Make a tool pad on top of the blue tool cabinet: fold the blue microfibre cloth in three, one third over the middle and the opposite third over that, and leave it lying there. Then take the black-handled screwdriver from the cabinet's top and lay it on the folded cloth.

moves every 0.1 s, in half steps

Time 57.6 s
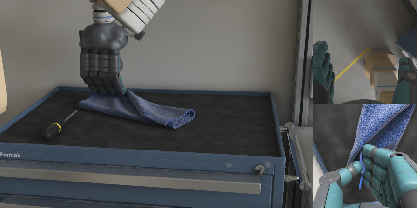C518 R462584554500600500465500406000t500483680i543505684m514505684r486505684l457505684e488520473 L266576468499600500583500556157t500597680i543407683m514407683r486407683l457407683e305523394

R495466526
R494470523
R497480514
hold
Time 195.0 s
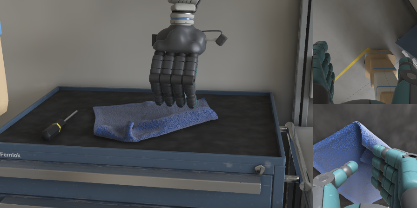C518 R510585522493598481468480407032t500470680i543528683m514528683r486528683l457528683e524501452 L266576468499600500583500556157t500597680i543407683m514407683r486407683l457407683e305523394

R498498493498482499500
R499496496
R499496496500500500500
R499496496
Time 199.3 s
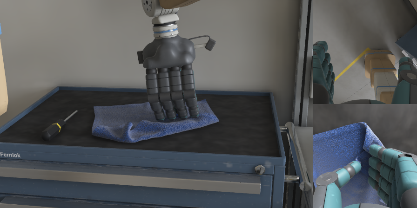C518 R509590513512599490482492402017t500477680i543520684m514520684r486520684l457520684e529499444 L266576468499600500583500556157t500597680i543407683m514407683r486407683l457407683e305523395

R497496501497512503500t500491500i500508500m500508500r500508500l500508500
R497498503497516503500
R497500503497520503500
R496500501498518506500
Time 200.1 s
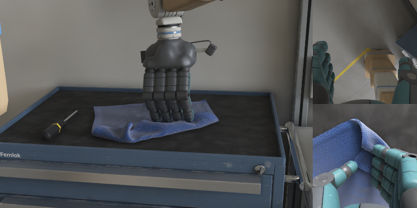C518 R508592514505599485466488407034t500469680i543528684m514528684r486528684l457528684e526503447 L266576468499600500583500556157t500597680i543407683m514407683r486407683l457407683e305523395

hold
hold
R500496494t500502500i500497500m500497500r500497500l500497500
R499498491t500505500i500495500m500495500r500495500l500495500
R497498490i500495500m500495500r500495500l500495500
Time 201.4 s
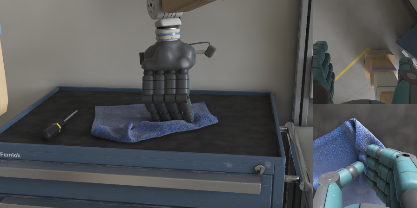C518 R507593512505599485465487407000t500487676i543513682m514513682r486513682l457513682e528503445 L266576468499600500583500556157t500597680i543407683m514407683r486407683l457407683e305523395

Rt500503500i500498500m500498500r500498500l500498500
Rt500499501i500499500m500499500r500499500l500500501
Rt500501501l500499500
Rt500510496i500494498m500494498r500494498l500494498
Rt500519490i500490496m500490496r500490496l500490496
Rt500520490i500490496m500490496r500490496l500490496
hold
R501490498i500491497m500491497r500491497l500491497
R499482497
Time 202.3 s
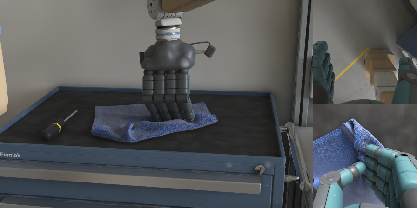C518 R507592512505599485465487407000t500488676i543512682m514512682r486512682l457512682e528502446 L266576468499600500583500556157t500597680i543407683m514407683r486407683l457407683e305523395

R499478496
R499478496i500491496m500490496r500490496l500491496
R501478496i500490496
R501478496t500520490
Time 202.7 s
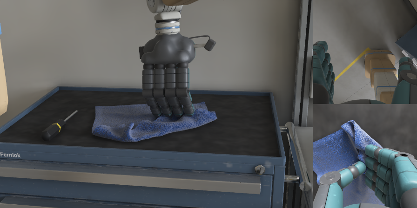C518 R507588512505599485465488407000t500488677i543511682m514511682r486511682l457511682e529498446 L266576468499600500583500556157t500597680i543407683m514407683r486407683l457407683e305523395

R499478496
R499480496
R499486496
R501492496
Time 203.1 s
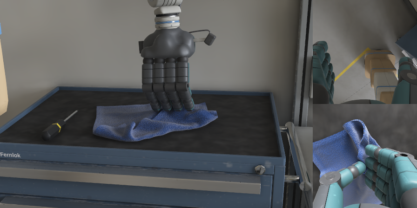C518 R507586512505599485465487407000t500488677i543511682m514511682r486511682l457511682e530495446 L266576468499600500583500556157t500597680i543407683m514407683r486407683l457407683e305523395

hold
hold
hold
hold
R503502503
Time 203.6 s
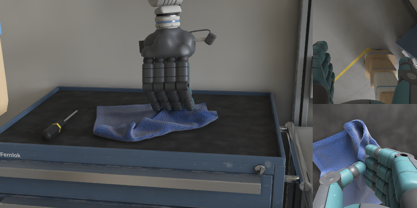C518 R507585512505599485465487407000t500488677i543511682m514511682r486511682l457511682e530495447 L266576468499600500583500556157t500597680i543407683m514407683r486407683l457407683e305523395

R506508508
R507512511
R506510513
R507510511
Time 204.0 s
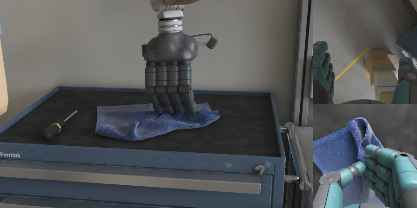C518 R508589516505599484465487407000t500488677i543511682m514511682r486511682l457511682e527500448 L266576468499600500583500556157t500597680i543407683m514407683r486407683l457407683e305523395

R506508508
R503504503
R503498499503500499500
hold
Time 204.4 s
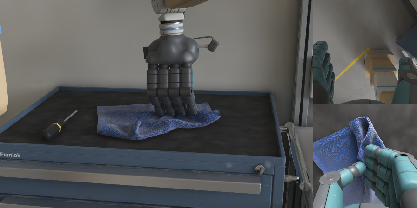C518 R509590517505599485465488407000t500488677i543511682m514511682r486511682l457511682e526503448 L266576468499600500583500556157t500597680i543407683m514407683r486407683l457407683e305523394

hold
R499494496t500516492i500493497m500493497r500493497l500493497
R499492497500500500500t500502498i500503499m500503499r500503499l500503499
R501490498t500486503i500514501m500514501r500514501l500514501
R501490496t500479504i500517502m500517502r500517502l500517502
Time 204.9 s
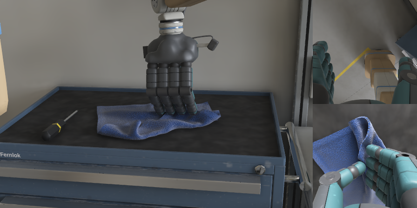C518 R509590518505599485466488407002t500487677i543515682m514515682r486515682l457515682e526502449 L266576468499600500583500556157t500597680i543407683m514407683r486407683l457407683e305523395

R499490496t500477504m500516501r500517501
R499490496t500485503i500508501m500508501r500508501l500508501
Rt500493501i500503500m500503500l500503500
R499488496
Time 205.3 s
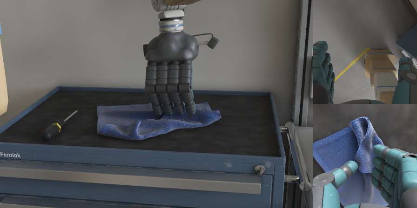C518 R509589518505599485465488407035t500468681i543529684m514529684r486529684l457529684e526501449 L266576468499600500583500556157t500597680i543407683m514407683r486407683l457407683e305523395

R499474496
R504458495504500501500
R513448492512500502500
R519446488517498506500 L500496494
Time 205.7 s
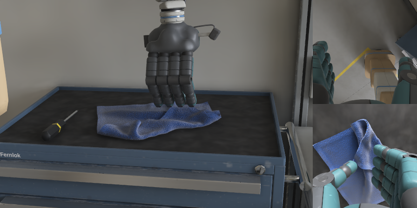C518 R510582517505599489465491407036t500468681i543529684m514529684r486529684l457529684e530490448 L266577468500600500583500556157t500597680i543407683m514407683r486407683l457407683e305523395

R519452488516498508500
R517460489513500506500
R509474493
hold
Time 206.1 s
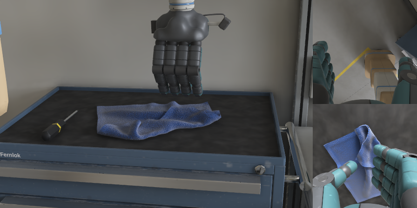C518 R513575516501600498466498406036t500468681i543529684m514529684r486529684l457529684e532466448 L266576468500600500583500556157t500597680i543407683m514407683r486407683l457407683e304523394

hold
hold
hold
hold
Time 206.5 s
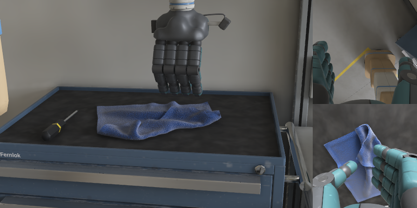C518 R513575516501600497466498406036t500468681i543529684m514529684r486529684l457529684e532466448 L266576468499600500583500556157t500597680i543407683m514407683r486407683l457407683e305523394

R501492490
R502490488
hold
hold
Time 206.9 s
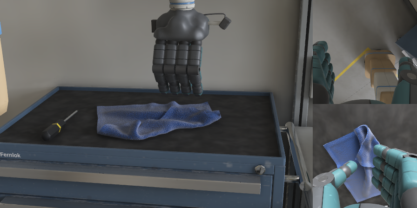C518 R513575515501600497466498406036t500468681i543529684m514529684r486529684l457529684e531464448 L266576468499600500583500556157t500597680i543407683m514407683r486407683l457407683e305523394

hold
R502496494500506500500t500498500i500502500m500502500r500502500l500502500
R502502494497512501500t500492500i500508500m500508500r500508500l500508500
R500506494494516504500t500487500i500513500m500513500r500513500l500513500
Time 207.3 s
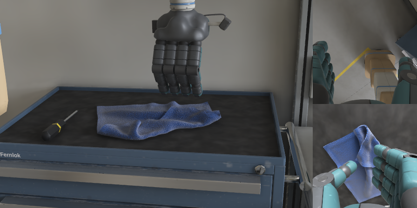C518 R513576516500600496462497408040t500466681i543532684m514532684r486532684l457532684e532468447 L266576468499600500583500556157t500597680i543407683m514407683r486407683l457407683e305523394

R501510496494520504500t500482500i500517500m500517500r500517500l500517500
R501512496494522504500t500483500i500515500m500515500r500515500l500515500
R501514498492524506500
R501514498492524506500
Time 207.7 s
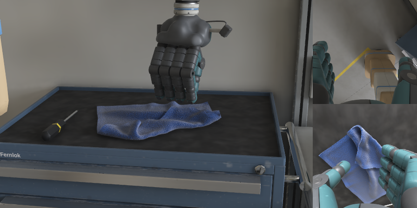C518 R514579516495599491447489416073t500450681i543549684m514549684r486549684l457549684e532480446 L266576468499600500583500556157t500597680i543407683m514407683r486407683l457407683e305523394

R499516496494522506500
R499516496496518505500
R499516496497514503500i500501500m500501500r500501500l500501500
R499516496499508502500
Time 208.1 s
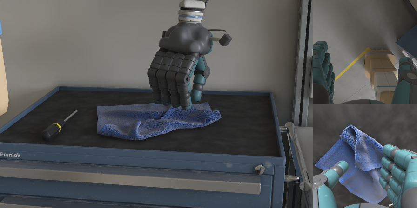C518 R513584516489599487436483425078t500447681i543550684m514550684r486550684l457550684e531489446 L266576468499600500583500556157t500597680i543407683m514407683r486407683l457407683e305523394

R500516494
R500516494
R499514496500500500500
R498512493
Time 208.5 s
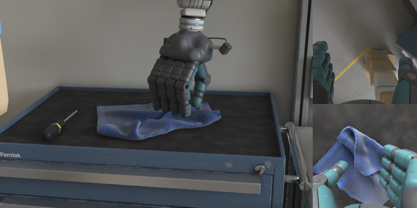C518 R513588516489599487436483425079t500446681i543551684m514551684r486551684l457551684e530494446 L266576468499600500583500556157t500597680i543407683m514407683r486407683l457407683e305523394

R496510492
R496506492
R496502492
R498498493
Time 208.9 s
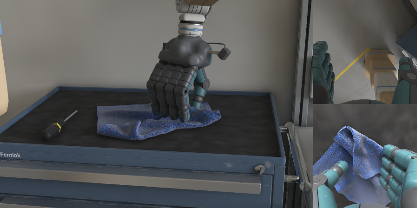C518 R512591515489598487436483425079t500446681i543551684m514551684r486551684l457551684e530496445 L266576468499600500583500556157t500597680i543407683m514407683r486407683l457407683e305523394

hold
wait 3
R499496497
R498498499
R498498499
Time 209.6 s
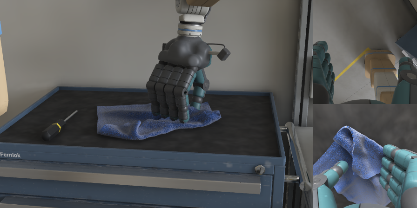C518 R512591515489599487436483425079t500446681i543551684m514551684r486551684l457551684e529497446 L266576468499600500583500556157t500597680i543407683m514407683r486407683l457407683e305523394

hold
hold
R498494489
R496494482
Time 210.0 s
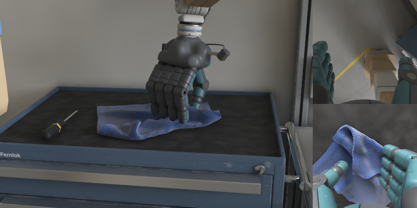C518 R512591515489599487436483425079t500446681i543551684m514551684r486551684l457551684e530497445 L266576468499600500583500556157t500597680i543407683m514407683r486407683l457407683e305523394

R495494479
R494494481500502500500
R494494481
R494492481
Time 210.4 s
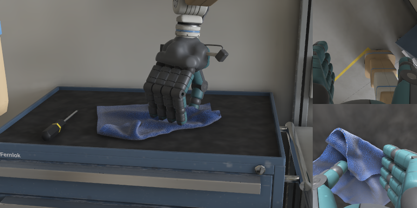C518 R511591512489599487435483426079t500446681i543551684m514551684r486551684l457551684e531494443 L266576468499600500583500556157t500597680i543407683m514407683r486407683l457407683e305523394

R494488485
R495482490
R494480492
R494480494
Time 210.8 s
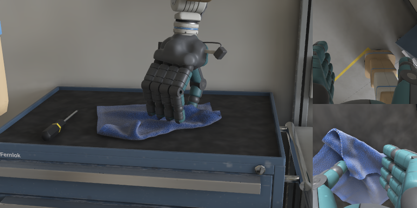C518 R510589510489599487435483426079t500446681i543551684m514551684r486551684l457551684e533489443 L266576468499600500583500556157t500597680i543407683m514407683r486407683l457407683e305523394

R492480493
R494480492
hold
R499492496
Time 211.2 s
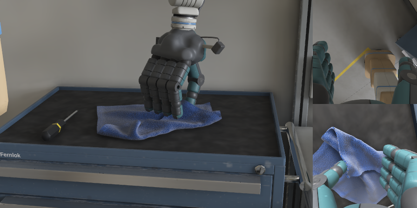C518 R508586509489599487435483426079t500446681i543551684m514551684r486551684l457551684e533485443 L266576468499600500583500556157t500597680i543407683m514407683r486407683l457407683e305523395

hold
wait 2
R501494496t500503500i500497500m500497500r500497500l500497500
Rt500505500i500495500m500495500r500495500l500495500
R503492499
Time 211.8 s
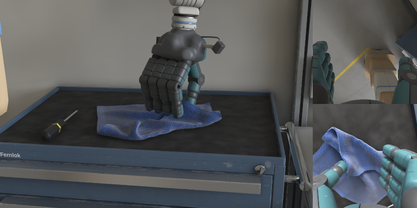C518 R508586510489598487435483426076t500448681i543549684m514549684r486549684l457549684e533485444 L266576468499600500583500556157t500597680i543407683m514407683r486407683l457407683e305523394

R503492499t500505500i500495500m500495500r500495500l500495500
R503492499t500505500i500495500m500495500r500495500l500495500
R503494499t500505500i500495500m500495500r500495500l500495500
R503494499t500505500i500495500m500495500r500495500l500495500
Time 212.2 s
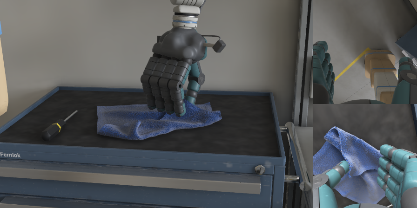C518 R509585510489598487435483426065t500452681i543543684m514543684r486543684l457543684e533486444 L266576468499600500583500556157t500597680i543407683m514407683r486407683l457407683e305523394

R503494499t500505500i500494500m500494500r500494500l500494500
R503492499t500505500i500494500m500494500r500494500l500494500
R503492497t500505500i500494500m500494500r500494500l500494500
R503492497t500506500i500494500m500494500r500494500l500494500
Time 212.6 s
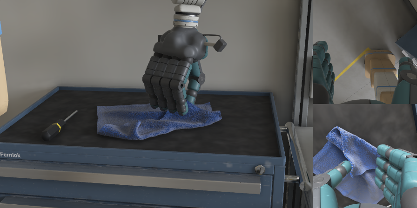C518 R510585511489598487435483426054t500457681i543537684m514537684r486537684l457537684e533486444 L266576468499600500583500556157t500597680i543407683m514407683r486407683l457407683e305523394

R503494499t500506500i500494500m500494500r500494500l500494500
R503494499t500506500i500494500m500494500r500494500l500494500
R504496499t500506500i500494500m500494500r500494500l500494500
R504496499t500506500i500494500m500494500r500494500l500494500
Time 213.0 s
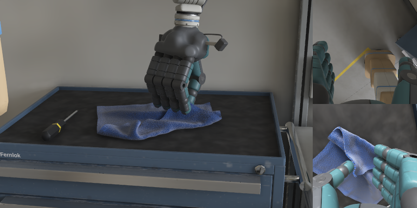C518 R510585512489598487435483426042t500462681i543530684m514530684r486530684l457530684e533486444 L266576468499600500583500556157t500597680i543407683m514407683r486407683l457407683e305523394

R504496499t500506500i500494500m500494500r500494500l500494500
R504496499t500506500i500494500m500494500r500494500l500494500
R504496499t500506500i500494500m500494500r500494500l500494500
R504496501t500506500i500494500m500494500r500494500l500494500
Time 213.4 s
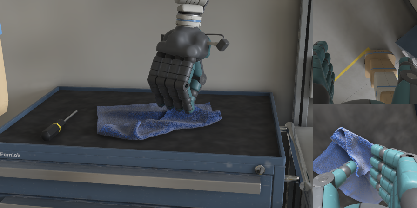C518 R511585513489598487435483426029t500468681i543523684m514523684r486523684l457523684e532487445 L266576468499600500583500556157t500597680i543407683m514407683r486407683l457407683e305523394

R504496501t500506500i500494500m500494500r500494500l500494500
R503496499t500506500i500494500m500494500r500494500l500494500
R503496499t500506500i500494500m500494500r500494500l500494500
R504496499t500506500i500494500m500494500r500494500l500494500
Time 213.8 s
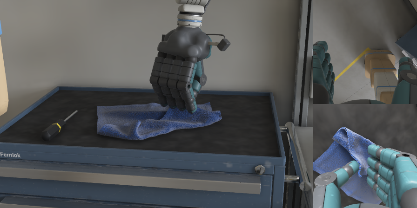C518 R512585514489598487435483426016t500474681i543516684m514516684r486516684l457516684e532489445 L266576468499600500583500556157t500597680i543407683m514407683r486407683l457407683e305523394

R504496499t500506500i500494500m500494500r500494500l500494500
R504496501t500506500i500494500m500494500r500494500l500494500
R504496501t500506500i500494500m500494500r500494500l500494500
R503496499t500506500i500494500m500494500r500494500l500494500
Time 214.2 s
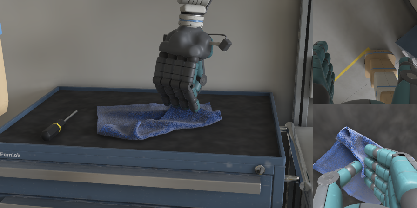C518 R513585515489598487435483426003t500480681i543509684m514509684r486509684l457509684e531490446 L266576468499600500583500556157t500597680i543407683m514407683r486407683l457407683e305523394

R503496497t500506500i500494500m500494500r500494500l500494500
Rt500506500
Rt500507497i500497498m500497498r500497498l500497498
Rt500519492i500491496m500491496r500491496l500491496
Rt500529485i500486494m500486494r500486494l500486494
Rt500532483i500485493m500485493r500485493l500485493
